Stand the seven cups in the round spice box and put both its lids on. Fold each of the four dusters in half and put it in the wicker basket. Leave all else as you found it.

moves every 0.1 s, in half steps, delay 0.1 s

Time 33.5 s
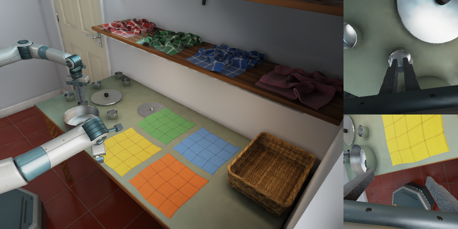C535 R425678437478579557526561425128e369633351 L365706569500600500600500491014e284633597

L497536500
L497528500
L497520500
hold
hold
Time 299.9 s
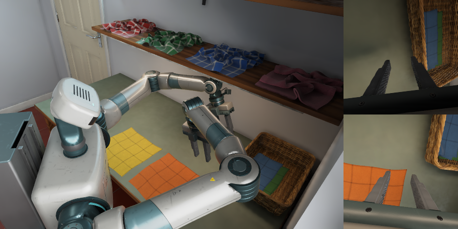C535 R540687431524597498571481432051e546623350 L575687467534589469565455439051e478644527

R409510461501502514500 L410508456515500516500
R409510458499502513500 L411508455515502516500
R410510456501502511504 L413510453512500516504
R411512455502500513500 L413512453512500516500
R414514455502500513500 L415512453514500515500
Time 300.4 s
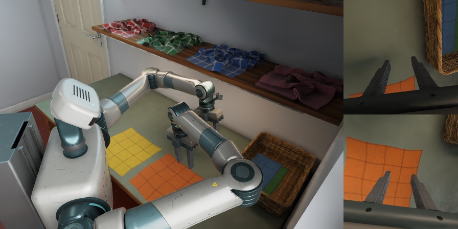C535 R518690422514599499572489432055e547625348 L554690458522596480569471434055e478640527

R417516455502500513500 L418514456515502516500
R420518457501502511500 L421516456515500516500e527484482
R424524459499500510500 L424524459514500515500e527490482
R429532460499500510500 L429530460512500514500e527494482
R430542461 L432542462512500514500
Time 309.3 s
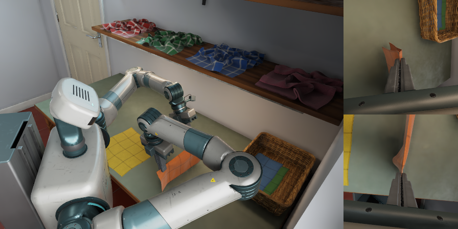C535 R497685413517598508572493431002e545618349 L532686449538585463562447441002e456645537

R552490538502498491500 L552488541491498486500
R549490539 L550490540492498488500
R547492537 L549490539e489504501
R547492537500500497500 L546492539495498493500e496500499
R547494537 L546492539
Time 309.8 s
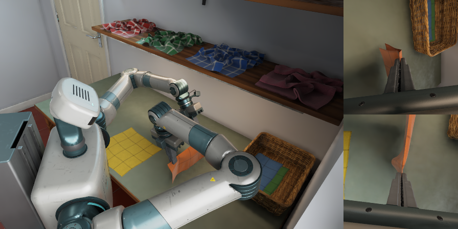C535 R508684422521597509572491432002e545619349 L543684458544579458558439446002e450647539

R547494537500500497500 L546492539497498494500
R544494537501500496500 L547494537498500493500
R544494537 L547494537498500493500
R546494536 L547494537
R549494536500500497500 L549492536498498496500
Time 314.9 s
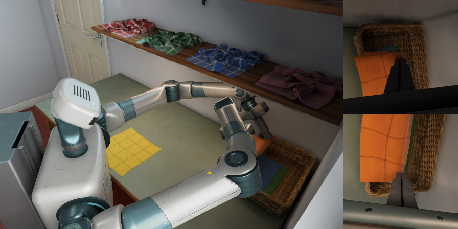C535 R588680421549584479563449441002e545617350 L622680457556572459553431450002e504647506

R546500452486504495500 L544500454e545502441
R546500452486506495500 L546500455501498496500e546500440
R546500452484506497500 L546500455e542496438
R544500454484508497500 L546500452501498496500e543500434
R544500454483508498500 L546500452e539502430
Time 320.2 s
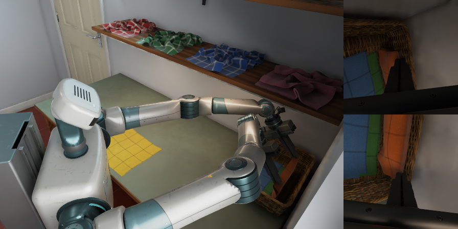C535 R612688398548574454554433449002e546625351 L646688435557571460552430451002e523649475

R481512512504500504500 L479510514503502506500
R481510512 L479510514503500506500
R481510512504500504500 L479510514504500504500
R481510515503500506500 L479510514504500504500
R481510515503500506500 L479510514503502506500
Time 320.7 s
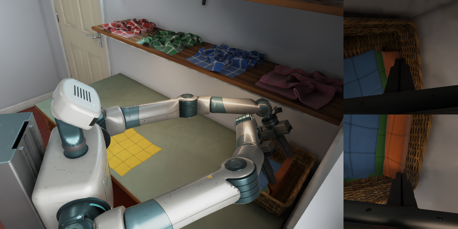C535 R608691402547577456556436447002e546626352 L643691438555574461554433449002e522649478

R481510515504500504500 L481510515503502506500
R479510514504500504500 L479510514505502507500
R479510514506500505500 L479508514506500505500
R479510514506500505500 L479508514507500507500
R479510514506500505500 L478508515505500507500
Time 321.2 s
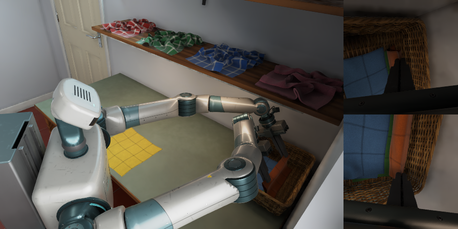C535 R604694405544580459558440445002e546627354 L639694442551577463556437446002e520650481

R479510514506500505500 L480508517505500507500
R481510515506500505500 L480510517505500507500
R481510515506500505500 L478510515506500508500
R481510515505500507500 L479508514507502507500e503492497
R481510512505500507500 L479508514506502505500
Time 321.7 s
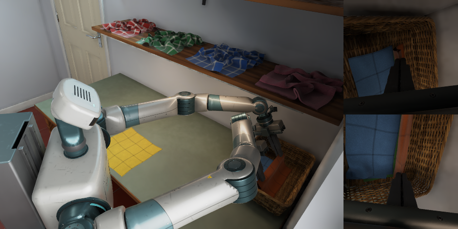C535 R601696409540583462561445443002e546629354 L635696445547581466559442444002e519649483

R481510512 L481510512506502505500
R481510512504500504500 L481510512505500507500
R482512514504500504500 L482512514505500507500
R482512514506500505500 L482512514505500507500
R482514514506500505500 L482512514505500507500
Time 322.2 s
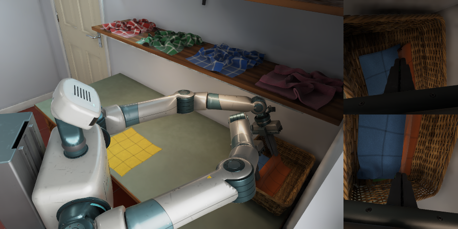C535 R597699412537586465563449441002e546630355 L631699449543585468561447441002e518648485

R482514514506500505500 L481512512506500505500
R482514511504500504500 L481512512506500505500
R482514511504500504500 L481514512506500505500
R482514511504500504500 L482514514505500507500
R484514512506500505500 L484516512505500507500
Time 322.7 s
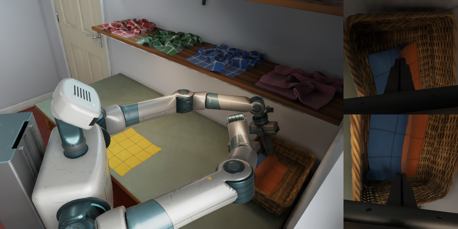C535 R594702415534588467564453440002e546632356 L628702452539587471563452440002e518649487

R484516512506500505500 L484516512505500507500
R484516512506500505500 L482516511506500505500
R485514511 L483514509504500504500
R486512509503500503500 L486512509504502504500
R489508506503500503500 L489508506
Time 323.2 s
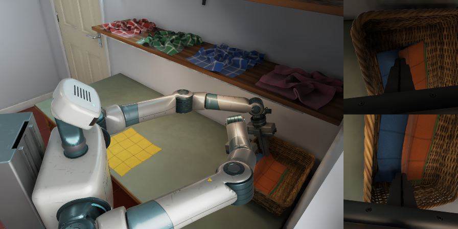C535 R591706418531590471566457438002e546634356 L625706455535590474565457438002e517649488

R492506503 L492504503503500503500
L494502500
hold
L497498497500500500500
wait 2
R497498497500500500510 L499496499500500500510
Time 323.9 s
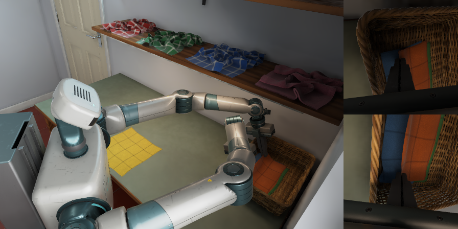C535 R589708420530591472567459437002e546635357 L624708456533591476566459437002e517650488

hold
hold
hold
R499498499500500500514 L497498497500500500514
hold
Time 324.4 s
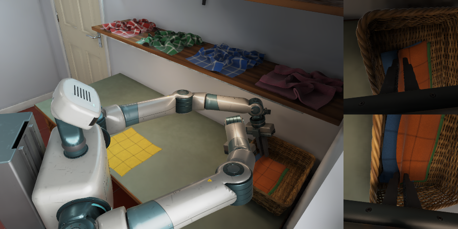C535 R589708420530591472567459438012e546635357 L624708456533591475566459437012e517650488

hold
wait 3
R496492499 L494490500
R493484502 L492482503
R489474506501500499500 L486472506
R485466511 L483466509
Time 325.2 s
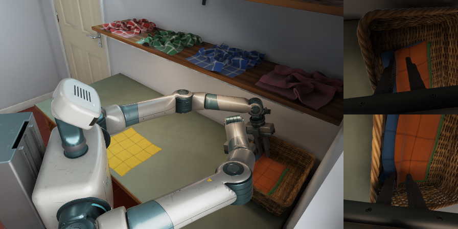C535 R589707420530591472567459438026e546635357 L623707456533591475566459437026e517649488

R484460512500500497500 L482460511500500497500
R484456512500500497500 L484454512e491476516
R485454511501500496500 L485452511498500496500
R486452509501498493500 L485450511494500495500
R489450506501496490500 L486452506491500492500
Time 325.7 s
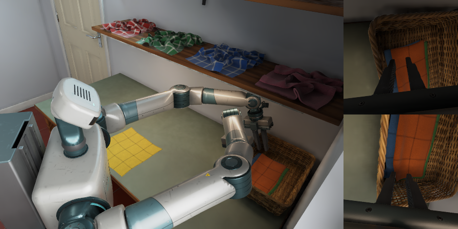C535 R586699423531591472566458438026e545630359 L620699459534590475566458437026e513645493

R490450505499496486503 L489450506487500488503
R492452506499496486500 L490454505488500486500
R492460503499496489500 L492458503488500486500
R494468500500496492500 L494466500491500489500
R497476497501498493500 L496476499493500493500
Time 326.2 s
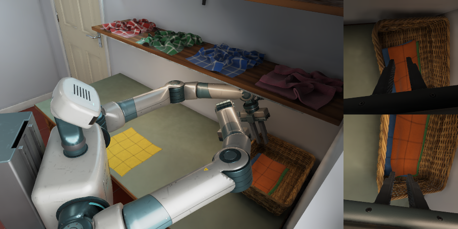C535 R584689425540588473564452439029e543623359 L618689461542585468562448441029e508644501

hold
R499494499500500497500
hold
L499496499
hold
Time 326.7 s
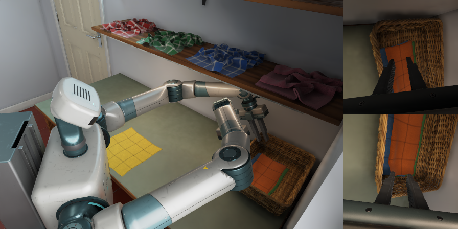C535 R584687425543586474563450440029e543621358 L618687461544583465560444443029e506645503

hold
R489488506504498501500 L488488505497500497500
R478480515508496500506 L478480515494500495506
R465470527514494499500 L465472527490502491500
R452468532517492499504e502494489 L452468535488502489508
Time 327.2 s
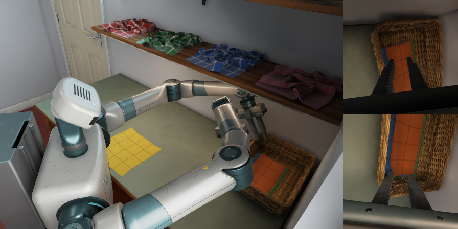C535 R583685426543587476563452440035e543620358 L617685462545582464560443444031e504645506

R442476534520494505500 L442478537490502493500e443506557
R432490530519496509503 L434488535496502499503e446506551
R420502522516498515500 L422500527502502507500e450500544
R409510515514500518503 L410508516506502511504e450498541
R403512506512502519500 L401512505509502514500e452492538
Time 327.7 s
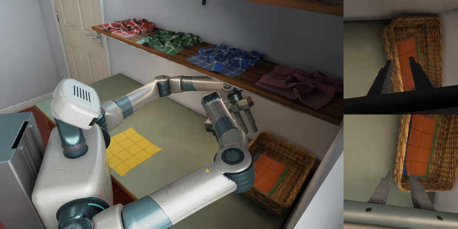C535 R570682433541591489567462437042e543620355 L605682470547578460557438446042e492646518

R399516498511502521503 L398514497511504515503e454490534
R400516491509502519500 L399516490512504516500
R403518485509502519500 L403518482511502518500
R407514481507502517500 L408514476512502516500
R410512475504502514503 L411512473512500516500
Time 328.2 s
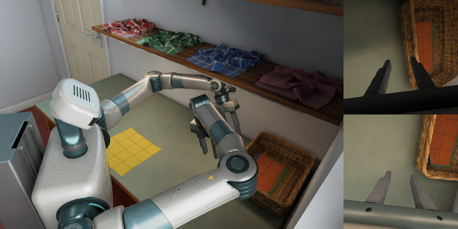C535 R547686433527596497571478433048e545622352 L582686469537586466563450441049e481644526

R411510471502500513500 L412510469514500515500
R411510468502500513500 L412510466515500516504
R409510464502500513500 L413510462515502516500e497478500
R409510461502502513500 L411510458514502518505e503482497
R410510456501502511500 L411508455512502516500e503482497
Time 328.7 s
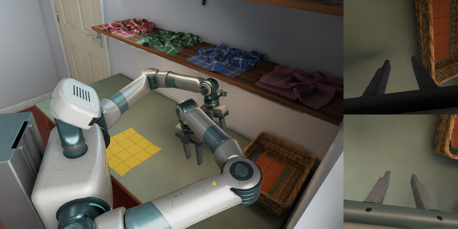C535 R528688427518598499572486432051e547625349 L563689463527593475567463436054e477641528

R410510456501500511504 L411510455514500515500
R413512456501500511500 L414510455514500515500
R416512456502500513500 L417512455515500516500
R418514456501502514500 L420514455514500518503
R420518457501502514500 L421518456515500516500
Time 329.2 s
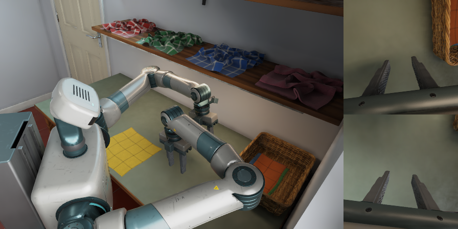C535 R510691418510599500573492432055e548626347 L545691453517597485571478433057e478638527

R423524460501500511500 L424522459514500515500
R426530460500500508500e503520503 L426528460512502514500
R430540461499500507500e502522507 L430538461511500512500
R434548462499500507500 L433548461511500512500e533502476
R442552466 L442550466511500512500e532510480
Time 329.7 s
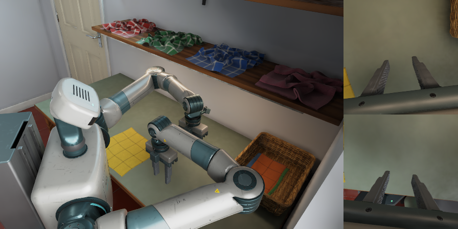C535 R494698410503600500573498431055e549630347 L530698445507600494572491431057e484637523

R450546469500500506500 L452546470509500511500e530512481
R463538475 L462538476506500508500
R474528482 L472528483505500507500
R484516491500500503500 L482516490
R491506495
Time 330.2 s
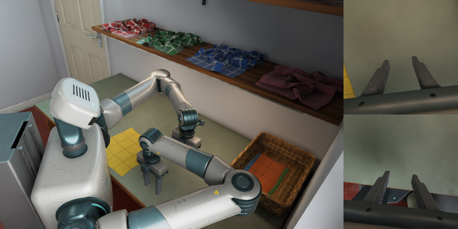C535 R486707404501600500573500431055e549637349 L521707440500600500573500431057e490639519

hold
hold
hold
B496505500
B490514500
B483524500
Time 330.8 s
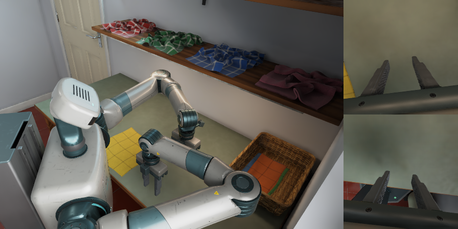C535 R485707404499600500573501431055e549638350 L520707440500600500573500431057e490639519

B476533500
B470541500
B466547500
B464551500
B462554500
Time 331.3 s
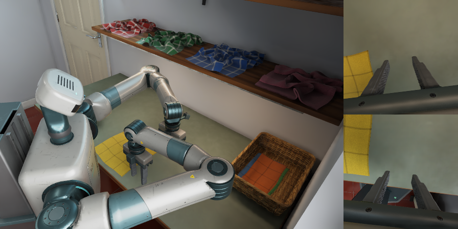C535 R470707417500600500573501431055e532638365 L506707453500600500573500431057e473639534

B461554500
B462552500
B465548500
B469543500
B474536501
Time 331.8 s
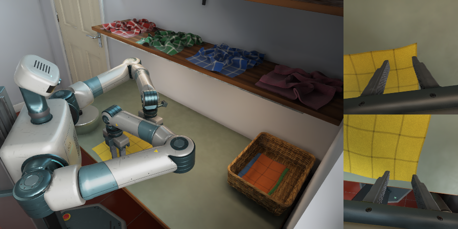C535 R442707443500600500573500431055e507638388 L478707479500600500573500431057e448639557

B480528501
B487519500
B494509500
L501498496
hold
